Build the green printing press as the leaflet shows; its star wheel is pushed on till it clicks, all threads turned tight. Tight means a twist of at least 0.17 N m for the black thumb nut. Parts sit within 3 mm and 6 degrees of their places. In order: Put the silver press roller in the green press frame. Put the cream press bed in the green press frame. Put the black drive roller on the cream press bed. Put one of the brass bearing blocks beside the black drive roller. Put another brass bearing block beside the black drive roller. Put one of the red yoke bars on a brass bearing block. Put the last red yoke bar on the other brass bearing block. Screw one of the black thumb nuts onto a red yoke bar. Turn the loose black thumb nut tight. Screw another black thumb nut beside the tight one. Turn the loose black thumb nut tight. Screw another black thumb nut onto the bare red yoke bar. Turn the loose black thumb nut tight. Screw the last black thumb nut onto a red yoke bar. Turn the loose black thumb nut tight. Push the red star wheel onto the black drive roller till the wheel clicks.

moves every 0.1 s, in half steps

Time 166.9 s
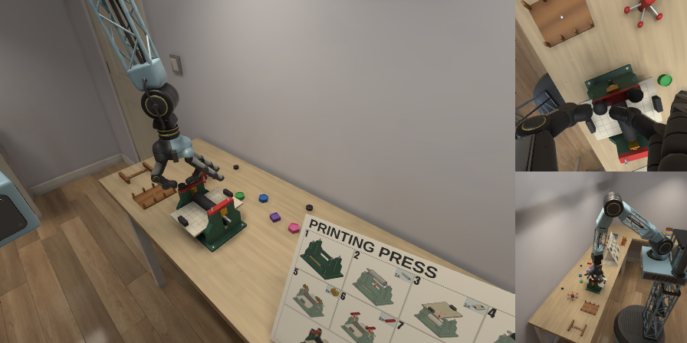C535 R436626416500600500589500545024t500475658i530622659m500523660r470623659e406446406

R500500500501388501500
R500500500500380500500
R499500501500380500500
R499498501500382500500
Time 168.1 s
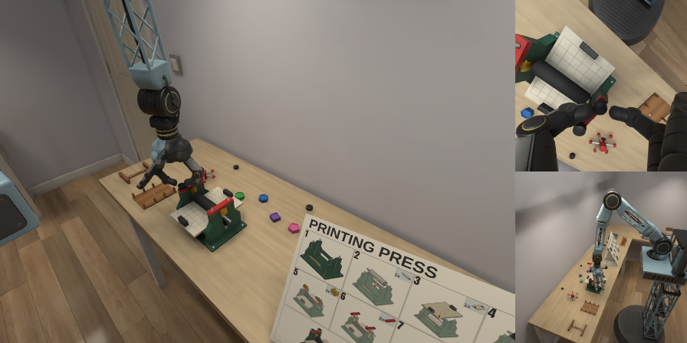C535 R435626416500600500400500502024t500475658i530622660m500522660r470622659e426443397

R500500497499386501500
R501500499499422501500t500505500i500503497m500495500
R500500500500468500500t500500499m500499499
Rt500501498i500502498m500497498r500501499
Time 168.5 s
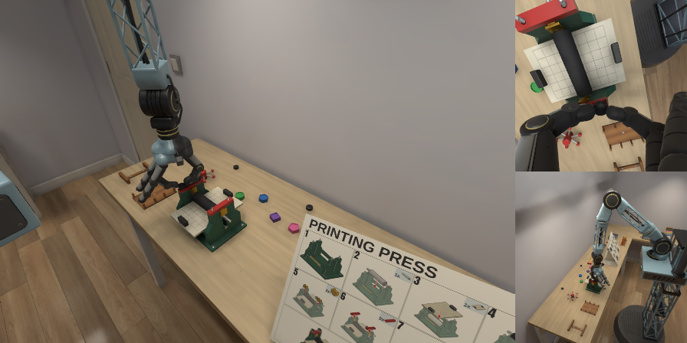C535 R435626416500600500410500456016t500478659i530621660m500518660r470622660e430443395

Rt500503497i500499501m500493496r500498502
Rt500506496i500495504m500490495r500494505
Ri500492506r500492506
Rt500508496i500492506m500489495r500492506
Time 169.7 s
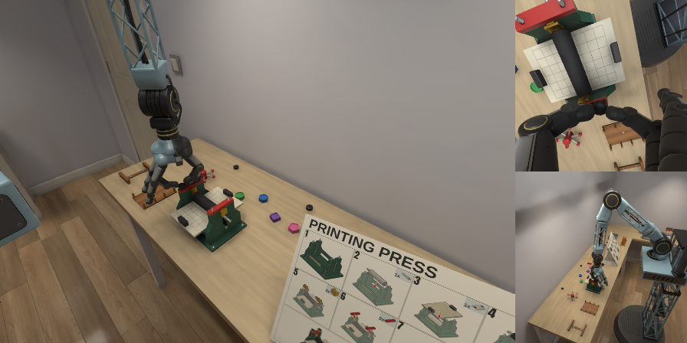C535 R435626416500600500410500457016t500478658i530603673m500517660r470607671e429443395

R500500500500578500500i500496502r500499500
R499500501500608500500
R501500501500616500500i500496501r500497501e477500511
R501500501500616500500i500497501r500495503
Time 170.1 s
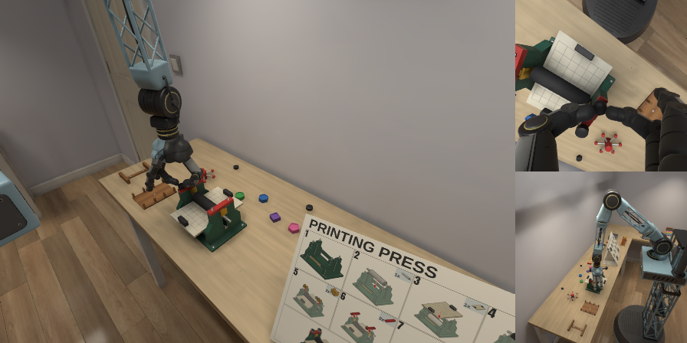C535 R435626416500600500405500532016t500478658i530596675m500517660r470605672e426443397

R501500501500622500500i500497501r500494503
R500500500500620500500r500494503
R500500500500616500500
R500500500500616500500r500496502
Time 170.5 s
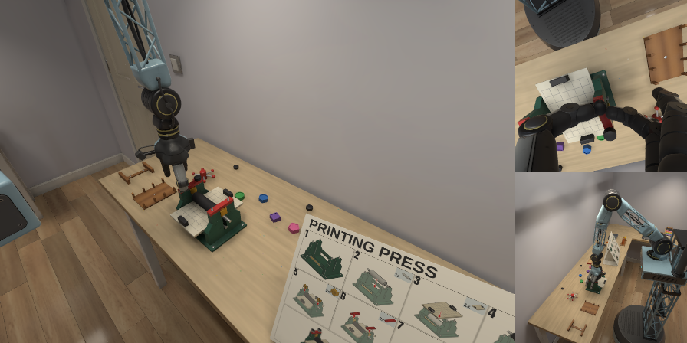C535 R435626417499600500457500590016t500478658i530595676m500517660r470599675e422443399

R500500500499616499500
R500500500499616499500
R500500500500614500500e463504516
R501500499501614499500
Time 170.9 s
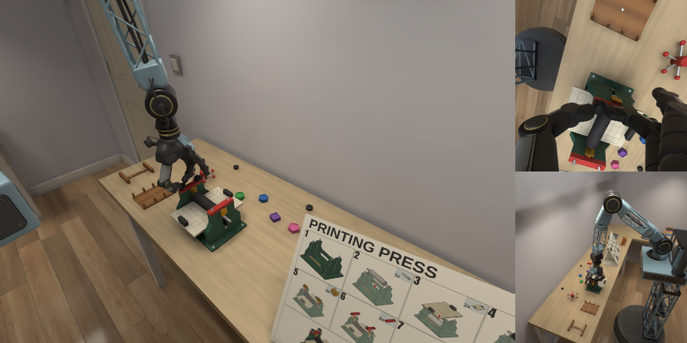C535 R436626417499600500551500586016t500478658i530595676m500517660r470596676e416444402

R500500500500616500500
R500500500500612500500
R500500500500606500500
R500500500499600499500e440514524
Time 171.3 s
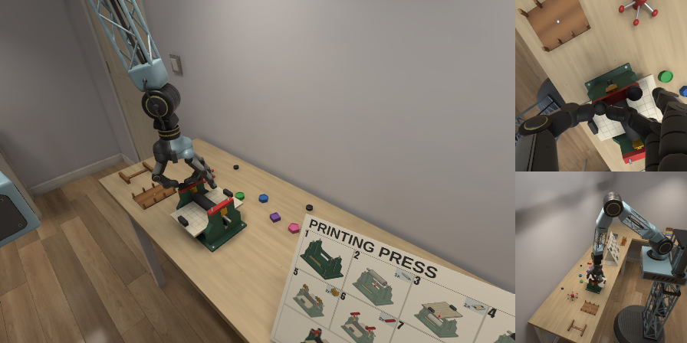C535 R436626416499600500598501521016t500478658i530595676m500517660r470596676e407446406

R500500500499596499500e439516523
R500500500499592499500
R500500500500590500500
R499500501501586499500e460512513
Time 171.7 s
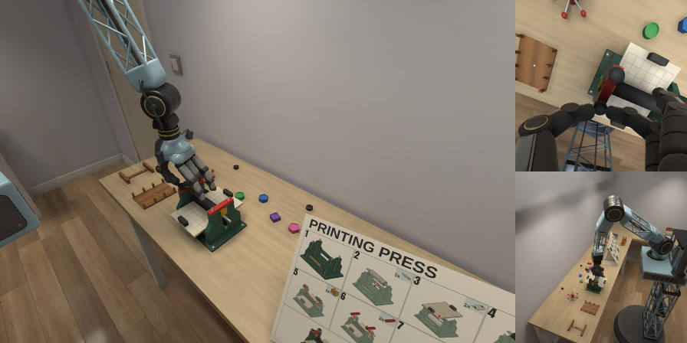C535 R436626416499600500589501454016t500478658i530595676m500517660r470596676e396449410

R499500501500586500500
R499500501500586500500
R499500501499584499500
R500500500499584499500e466514511
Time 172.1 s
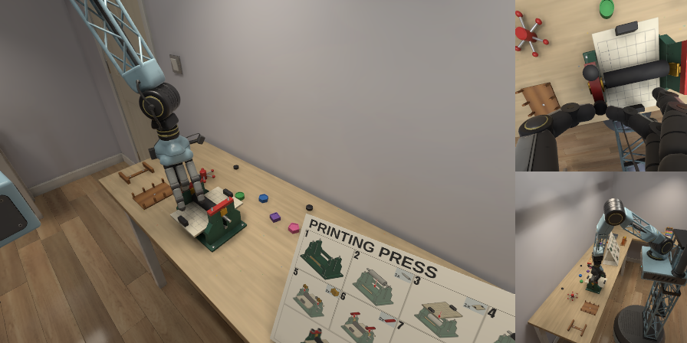C535 R436626416500600500544500410016t500478658i530595676m500517660r470596676e389451412

R499500501500584500500
R499500501500582500500e477512508
R500500500500582500500
R499500501500582500500e479510507
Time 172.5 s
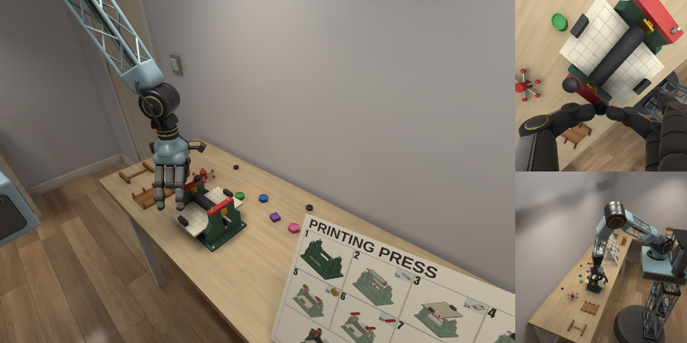C535 R435626416500600500491500400016t500479658i530595676m500518660r470596676e384454414

R499500501500582500500
R499500501500582500500
R499500501500582500500e482510504
R499500501500582500500
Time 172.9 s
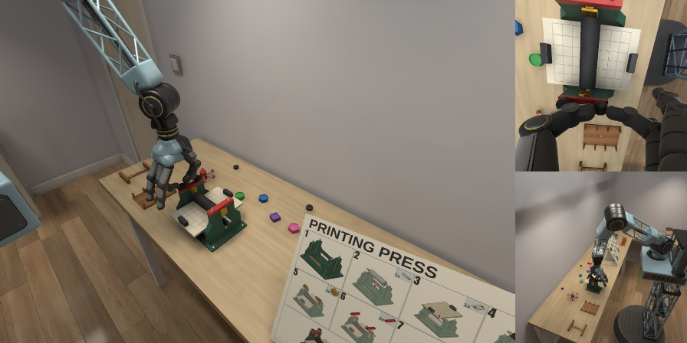C535 R435626416500600500429500429016t500479658i530595676m500518660r470596676e380456415

R499500501500582500500
R499500501500582500500e486508505
R499500501500574500500t500505498m500492496r500499500
R499500501500548500500t500501499m500498499r500499500
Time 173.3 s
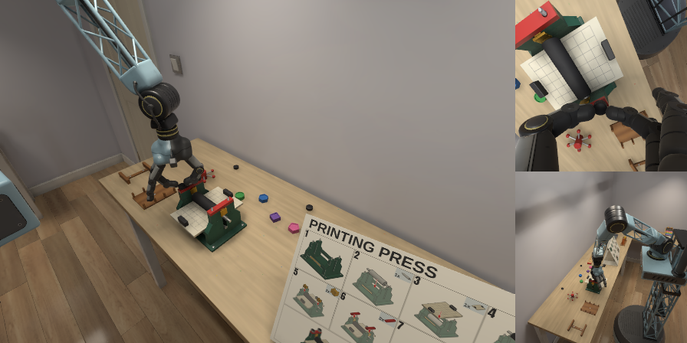C535 R435626416500600500402500478016t500478658i530595676m500517660r470595676e377457416

R499500501500524500500t500499500m500501500r500501500
R500500500r500501500
Rt500498500m500502500
Rm500502500
Rt500496500m500504500
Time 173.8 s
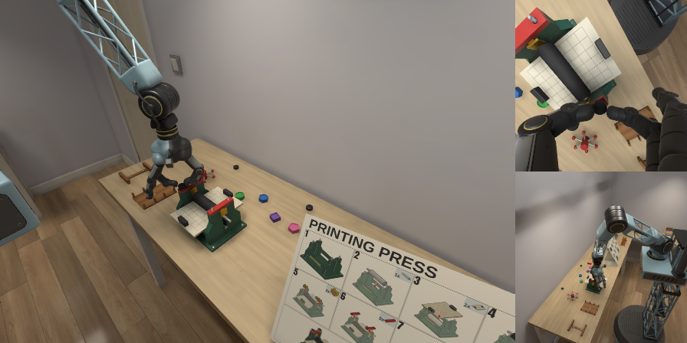C535 R435626416500600500401500484019t500477658i530595676m500519660r470596676e377457416

Rt500497500i500510495r500509495
R500500500500478500500t500499500i500517491r500516491e497502500
R501500499500446500500i500517490r500520487
R501500499500424500500i500516489r500518487
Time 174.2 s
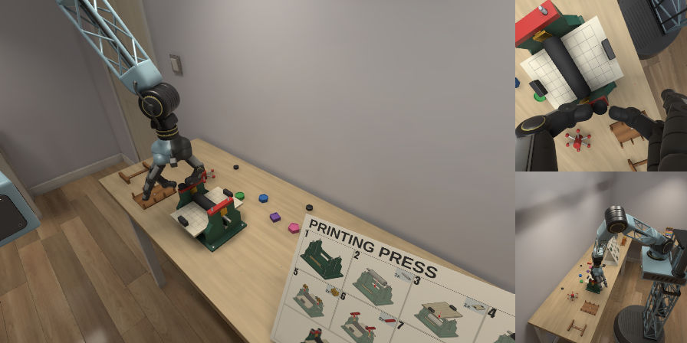C535 R435626416500600500406500466024t500475658i530610669m500522660r470611668e377457416

R501500499500418500500i500514490e513492496
R501500499500418500500i500511492r500508493
R500500500500420500500i500506495
R501498499500420500500e516492496
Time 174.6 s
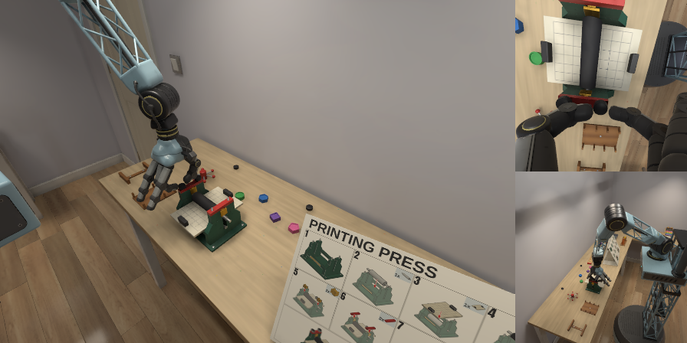C535 R435626416500600500442500419024t500475658i530624658m500522660r470623658e381455414

R501498499500418500500i500502498r500502499
R500500500500418500500e516492496
R500500500500418500500
R503500500500416500500
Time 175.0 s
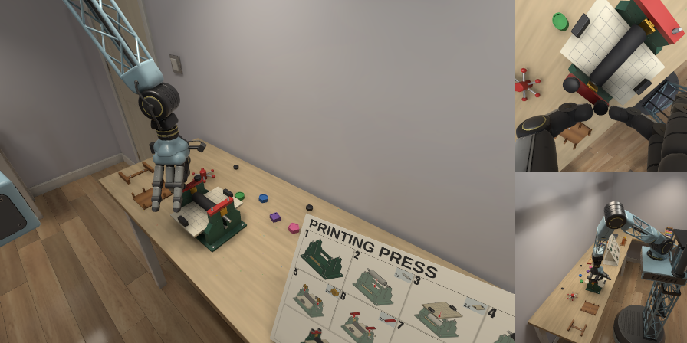C535 R435626416500600500499500400024t500475658i530623659m500522660r470625657e384454414

R501500499500416500500e520492495
R501500499500416500500
R500500500500416500500
R501498501500416500500
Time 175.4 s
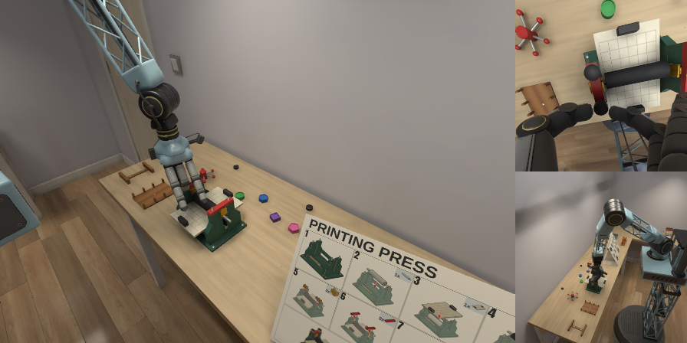C535 R436626416500600500559500419024t500475658i530623659m500522660r470625657e389451412

R503498500499414501500e527490491
R500500500499412501500e527490491
R499500501500412500500
R500500500501410501500e537486487
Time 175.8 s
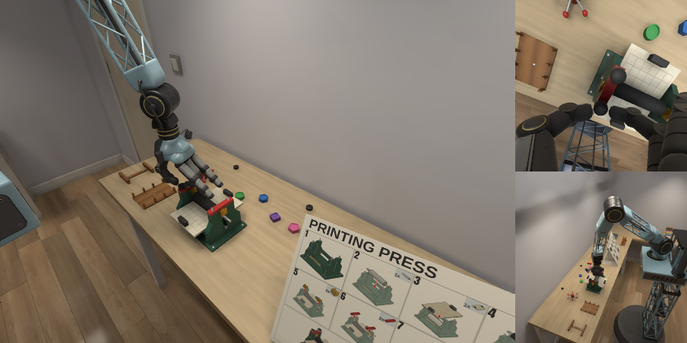C535 R436626416500600500593500464024t500475658i530623659m500522660r470625657e396449410

R501500499501408501500
R500500500500406500500
R501498501500404500500
R500500500500400500500
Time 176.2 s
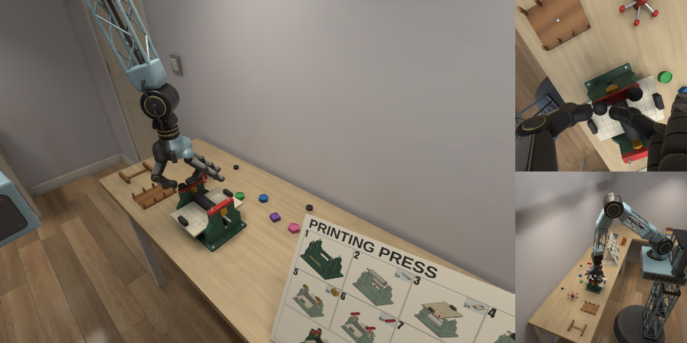C535 R436626416500600500592500540024t500475658i530623659m500522660r470625657e405446406

R499500501500394500500
R499500501499388501500
R499500501499384501500
R499500499500382500500
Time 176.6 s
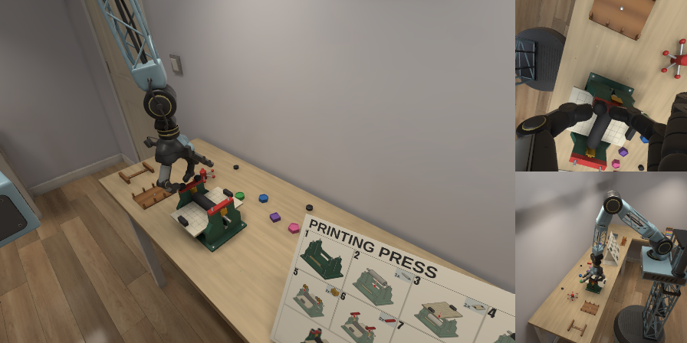C535 R435626417500600500532500595024t500475658i530623659m500522660r470625657e415444402

R499500499501382501500
R499500499500382500500
R499500499500384500500
R499500499499384501500
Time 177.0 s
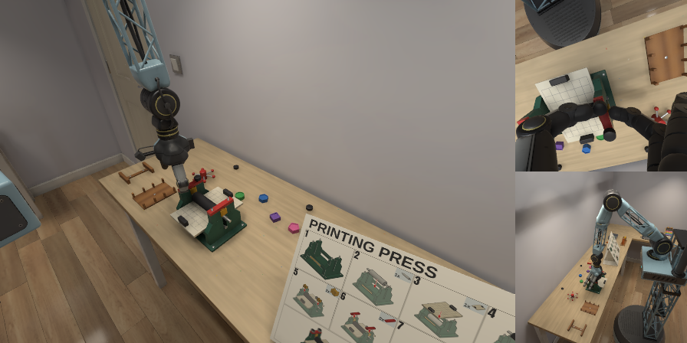C535 R435626417500600500447500585024t500475658i530623659m500522660r470625657e422444399

R501500499499382501500
R501500499500382500500e514502495
R499500499500382500500
R499500499500384500500t500504500i500502498m500497500
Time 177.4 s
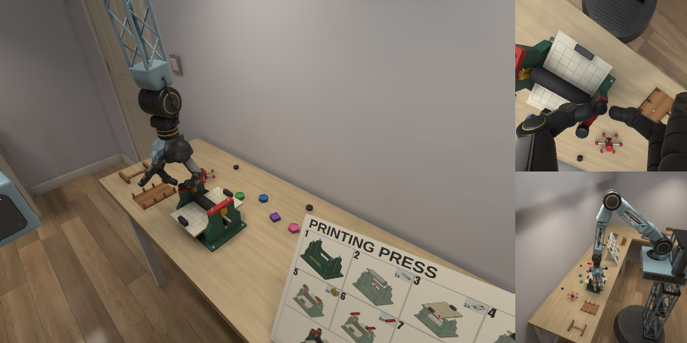C535 R435626416500600500401500512024t500475658i530623659m500522660r470625657e426443397

R500500497500384500500t500505500m500495500
R500500497500410500500t500505500
R500500500500456500500t500499499i500502498m500495500
Rt500499499m500495500
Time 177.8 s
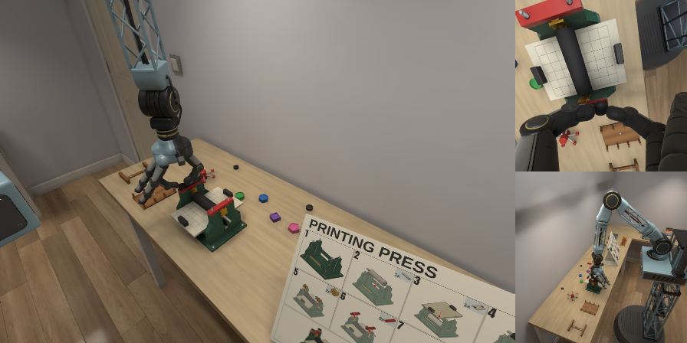C535 R435626416500600500413500451016t500478659i530622659m500518660r470625657e429443396

Rt500502498m500496498
Rt500509496i500499500m500488493r500497503
R501500501500526500500t500514492i500496503m500480487r500493506
R501500501500572500500t500516491i500493505m500477485r500492507
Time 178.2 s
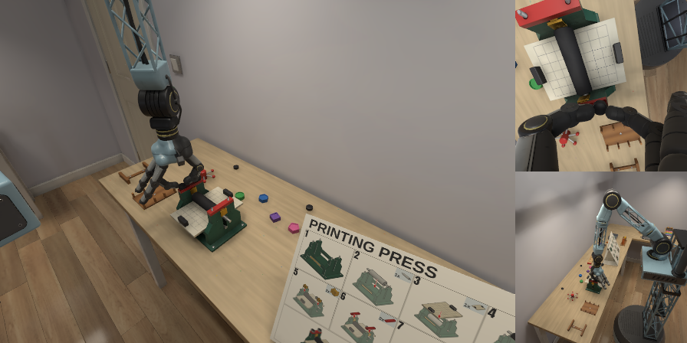C535 R435626416500600500410500457016t500478658i530617663m500517660r470622659e429444396

R501500501500606500500t500517491i500494504m500476485r500492506
R501500501500616500500i500496503r500492506
R501500501500616500500r500492506e479500510
R500500500500616500500i500501499m500475484r500492505
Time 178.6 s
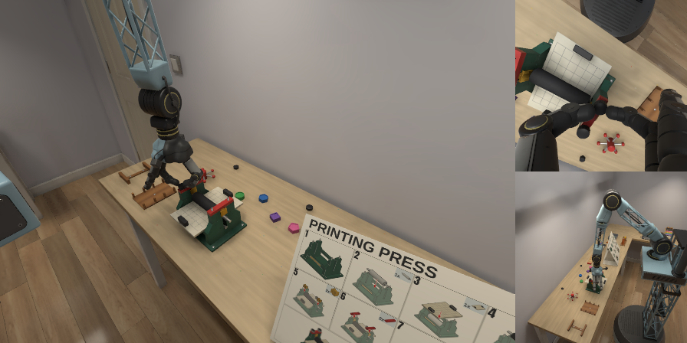C535 R435626416500600500407500536015t500479658i530608671m500517661r470612667e425444397

R500500500500618500500
R500500500500618500500
R500500500500616500500r500494503
R500500500500616500500r500493504
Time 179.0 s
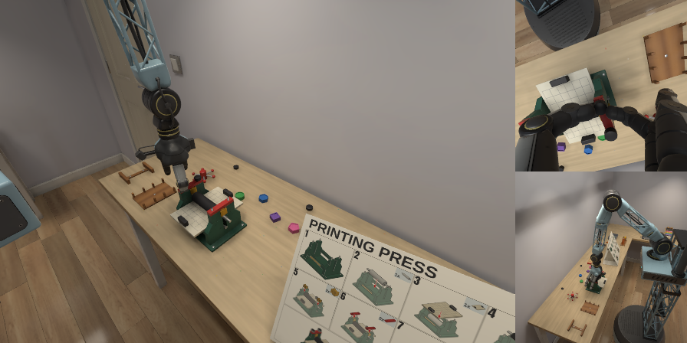C535 R436626416499600500469500595015t500479659i530603673m500517661r470605671e421444399

R500500500501614499500e470502515
R501500499501614499500r500494503
R500500500500618500500
R500500500500616500500
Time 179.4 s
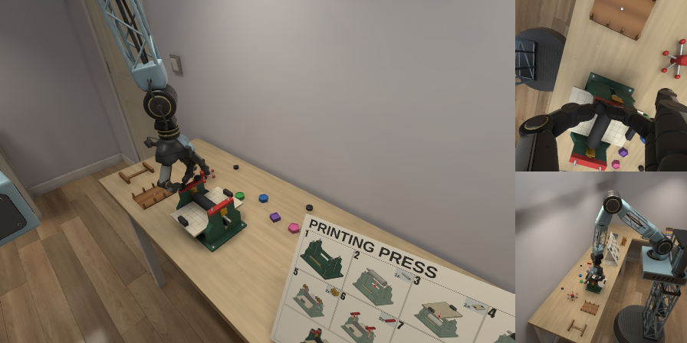C535 R436626416499600500552500585015t500479659i530603673m500517661r470597675e414445403

R500500500499612499500r500498501
R500500500499606499500e442512523
R500500500501600499500e447514520
R500500500501594499500
